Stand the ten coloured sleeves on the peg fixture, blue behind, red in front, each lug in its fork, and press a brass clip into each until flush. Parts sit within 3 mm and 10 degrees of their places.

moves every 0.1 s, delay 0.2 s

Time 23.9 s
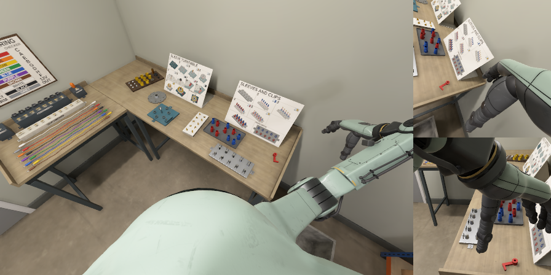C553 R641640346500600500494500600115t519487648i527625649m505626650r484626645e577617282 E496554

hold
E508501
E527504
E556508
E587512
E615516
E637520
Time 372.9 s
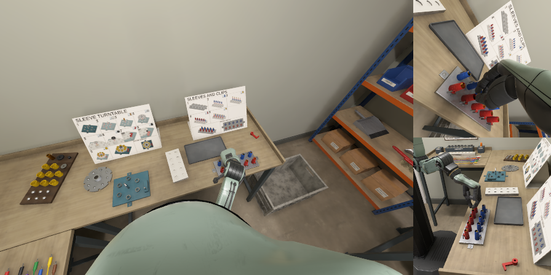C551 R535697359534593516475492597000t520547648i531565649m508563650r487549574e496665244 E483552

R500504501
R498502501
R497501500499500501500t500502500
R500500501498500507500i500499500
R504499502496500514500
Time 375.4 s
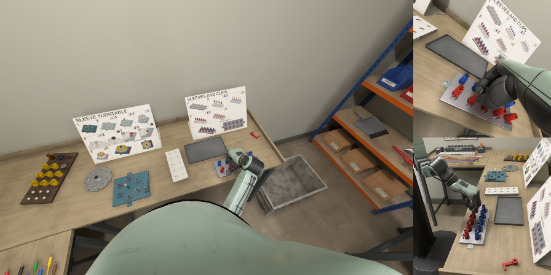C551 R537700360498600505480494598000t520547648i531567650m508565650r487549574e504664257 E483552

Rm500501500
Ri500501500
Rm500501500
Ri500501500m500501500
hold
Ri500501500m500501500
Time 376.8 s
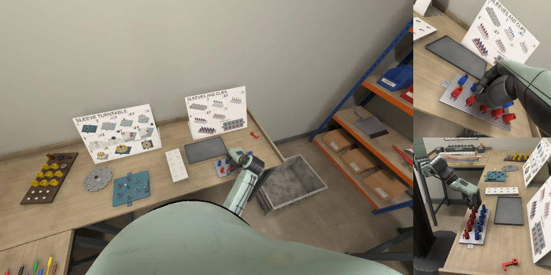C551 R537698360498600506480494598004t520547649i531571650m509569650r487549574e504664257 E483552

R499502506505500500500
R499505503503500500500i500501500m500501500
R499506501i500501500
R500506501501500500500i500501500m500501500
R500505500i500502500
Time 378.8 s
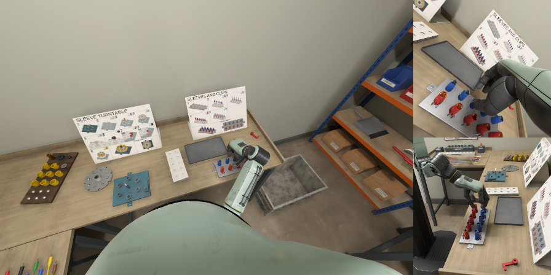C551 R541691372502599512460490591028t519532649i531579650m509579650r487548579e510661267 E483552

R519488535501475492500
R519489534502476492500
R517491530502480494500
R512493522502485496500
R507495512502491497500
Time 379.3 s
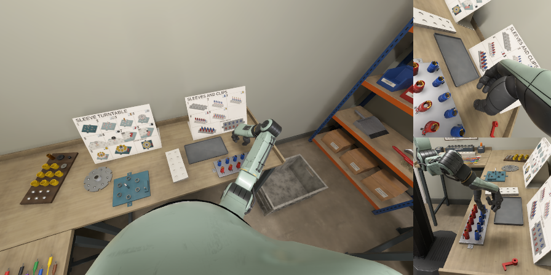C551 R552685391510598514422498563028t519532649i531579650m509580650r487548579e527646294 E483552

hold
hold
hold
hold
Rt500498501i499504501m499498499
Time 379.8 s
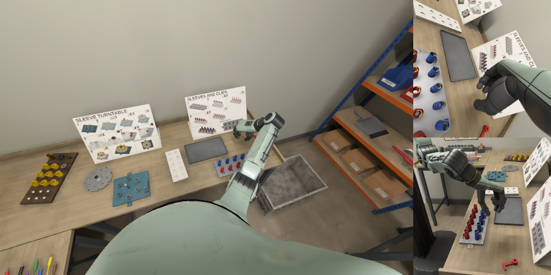C551 R554683396511598517416500554028t519532649i531579650m509580650r487548579e532639302 E483552

Rt500487502i498517503m498486489
Rt500472502i496531502m498474468
Rt501466500i493533499m500476451
Rt501468497i494528496m501491457
Rt500480496i493516496m501498474
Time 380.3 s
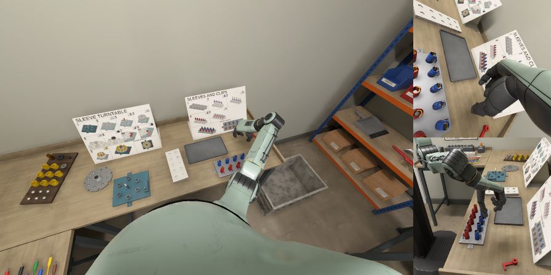C551 R554684396511598517416500554049t519513651i528604653m507558627r487548579e532639302 E483552

Rm501500490
Rm500499495
Rt500504501i499500500
R500499500499502500500t500508501i499496501m500500499
R500498498498504501500t500511501i499493501
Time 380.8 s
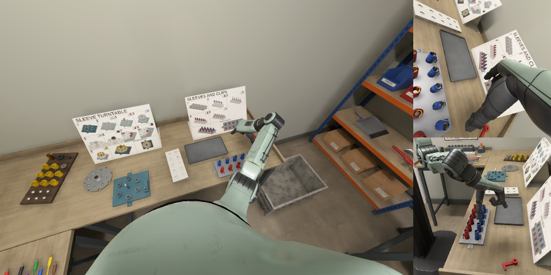C551 R554684396511598517416500554082t519487647i520625648m508552590r487548579e532639301 E483552

R500497497497506502500t500511500i500490501
R501498495496509502500t500511500i500490500
R502499494495512502500t500511500i500490500
R502501493494514503500t500511500i500490500
R502502492493517504500t500511500i500490500
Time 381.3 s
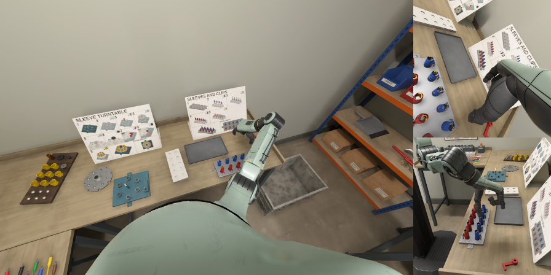C551 R555683394510599511423501564059t519504649i519612650m508552590r487548579e531640301 E483552

R502503490492520504500t500511500i500490500
R502504489492522505500t500510500i500489500
R503504488492523505500t500509500i500489500
R503505488492523505500t500509500i500489500
R503505488493523504500t500509500i500489500
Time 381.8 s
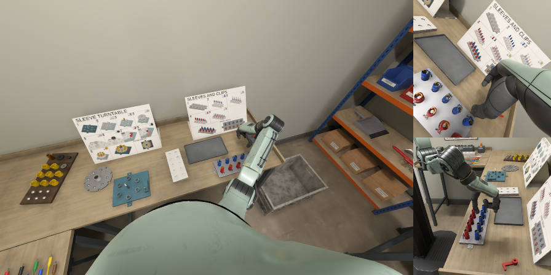C551 R556684388502600494451506587035t519520649i519595650m508552590r487548579e529643297 E483552

R503506488493523504500t500509500i501489500
R503506488493523505500t500509500i501489500
R503506488494523505500t500501500i500498500m500500499r500500499
R503507488494522504500t500499500i499500500m500501500r500500501
R503507490495521504500t500501500i500498500m500501500
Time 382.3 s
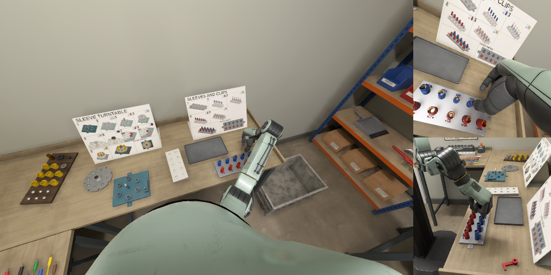C551 R557687381487598482492517598013t519533649i520579650m508552590r487548579e527648292 E483552

R503508491495518504500i500497500m499500500r500500501
R502508492496515503500t500501500i500499500m500499500
R501509494497511502500t500502500i500498500
R501510496498507501500t500503499i500497499m500500499r500500498
R500509497499504501500t500501500i500499500m500501500r500500499
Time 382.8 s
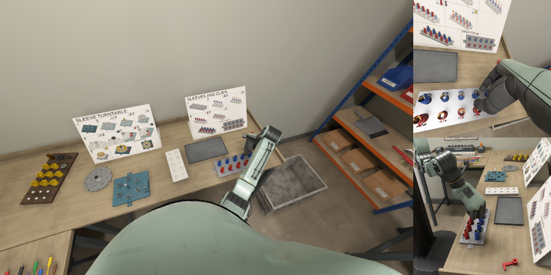C551 R558692375473594481526526593012t519534649i520578650m508552589r487548580e524651287 E483552

R500507498m500500501
R500503500500501500500t500500501m500500501r500500501
R500500500t500501500
Rt500501500
hold
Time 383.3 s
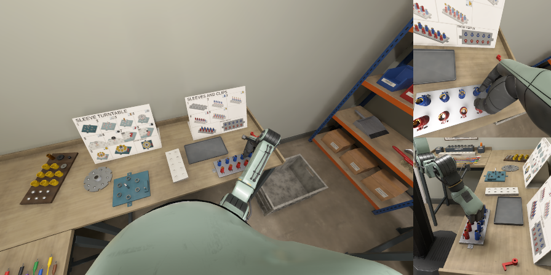C551 R558695374471594481530527591010t519536649i521577650m508552590r487548580e523652286 E483552

R500503500
R499508499
R499509498
R499507499
R500504500
R500503500
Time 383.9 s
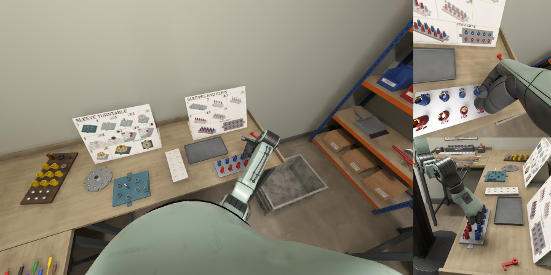C551 R558698374471594481530527591010t519536649i521577650m508552590r487548580e523652285 E483552

R501502501500494500500
R502501501500485500500
R503500502500480500500
R503500502500479500500
R503500502500479500500
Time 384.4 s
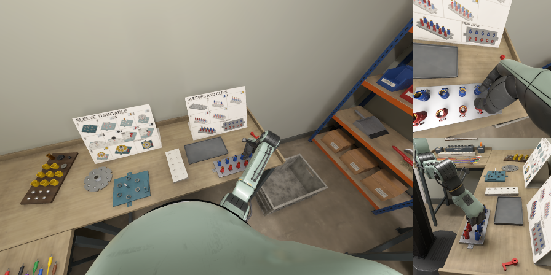C551 R558699374474594478520527594009t519536649i521576650m508552590r487548580e525651287 E483552

R503499502500479500500
R502499503500479500500
R501500503500479500500
R501500502500486500500
R501500501500495500500
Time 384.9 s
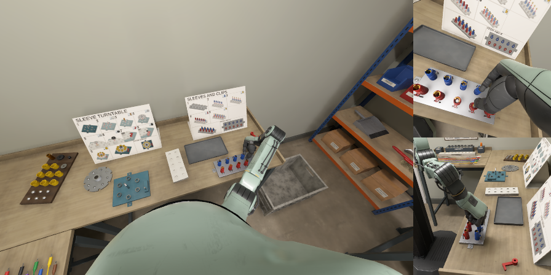C551 R560699375486594469477527593009t519536649i521576650m508552590r487548580e532643296 E483552

R500499500
hold
hold
hold
R500500499
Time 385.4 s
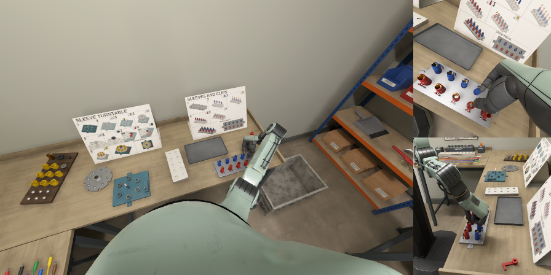C551 R560699376489594468468528591009t519536649i521577650m508552590r487548580e533642297 E483552

hold
R500500498
R501500498
R501498499
R500496500
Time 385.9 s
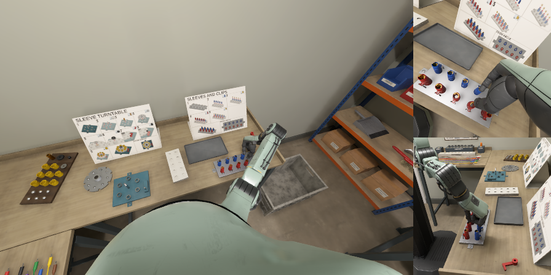C551 R560699375489594468469528591009t519536649i521577650m508552590r487548580e532642297 E483552

R499494500
R499491500
R500487500
R500483500
R500485500
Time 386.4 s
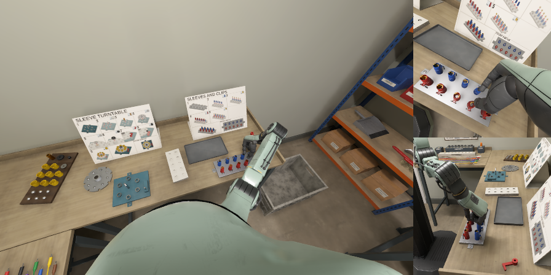C551 R560696375489594468469528591009t519536649i521577650m508552590r487548580e533642297 E483552

R500490500
R500495500
hold
hold
hold
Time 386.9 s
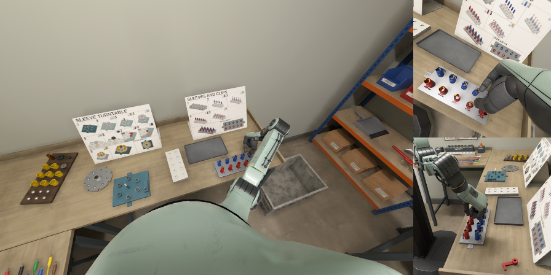C551 R561690375489594468469527591009t519536649i521577650m508552590r487548580e533642297 E483552

R498498497500503500500
R495496494500507499500
R492497489499514499500
R488500483499521499500
R485503478500527499500
